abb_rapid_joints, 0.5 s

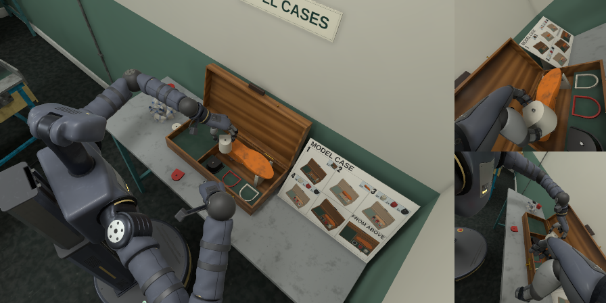R joints 121 92 -85 129 130 -84 -24, 310 -280 271, 0 0 -100, 34 94 0, 76, tips 15 1 125, 21 92 126, 4 93 126, -12 93 122, -27 92 108. L joints 92 27 -85 104 60 -61 49, 561 -34 176, 13 -11 -99, -80 58 -17, 46, tips 15 -16 124, 24 -77 125, 7 -77 125, -10 -42 56, -22 -42 51. Torso joints 607. Base. Camera 114 -636 1122, 36 47 -81, 80 -60 0
T_ROB_R: MoveAbsJ [121.2,91.6,-85.4,128.8,129.8,-84.0,-23.8], vmax, fine, tool0;
T_ROB_R: g_MoveTo 76.2;
T_ROB_R: Set_thumb [15.2,1.3,124.6];
T_ROB_R: Set_index [20.9,92.4,125.5];
T_ROB_R: Set_middle [4.4,92.6,125.6];
T_ROB_R: Set_ring [-12.4,93.4,121.9];
T_ROB_R: Set_little [-27.1,92.3,108.1];
T_ROB_L: MoveAbsJ [91.8,26.8,-84.7,103.9,60.0,-61.1,48.6], vmax, fine, tool0;
T_ROB_L: g_MoveTo 45.9;
T_ROB_L: Set_thumb [15.3,-16.0,124.5];
T_ROB_L: Set_index [24.0,-76.8,125.1];
T_ROB_L: Set_middle [6.5,-76.9,125.2];
T_ROB_L: Set_ring [-10.5,-42.5,55.9];
T_ROB_L: Set_little [-22.1,-42.0,50.7];
Set_torso [607.3];
Set_base [0.0,0.0,0.0];

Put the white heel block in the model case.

T_ROB_R: MoveAbsJ [121.3,91.4,-85.2,128.6,129.9,-84.2,-23.7], vmax, fine, tool0;
T_ROB_R: Set_thumb [15.4,0.9,124.9];
T_ROB_R: Set_index [21.0,92.3,125.5];
T_ROB_R: Set_middle [4.4,92.4,125.6];
T_ROB_R: Set_ring [-12.5,93.2,121.9];
T_ROB_R: Set_little [-27.5,94.0,108.2];
T_ROB_L: MoveAbsJ [90.7,14.5,-83.4,90.5,73.4,-52.3,24.2], vmax, fine, tool0;
T_ROB_L: g_MoveTo 31.2;
T_ROB_L: Set_thumb [17.2,-42.4,118.3];
T_ROB_L: Set_index [22.7,-62.9,122.5];
T_ROB_L: Set_middle [6.0,-64.0,122.1];
T_ROB_L: Set_ring [-10.2,-42.3,56.2];
T_ROB_L: Set_little [-21.7,-42.0,50.6];
Set_torso [605.7];
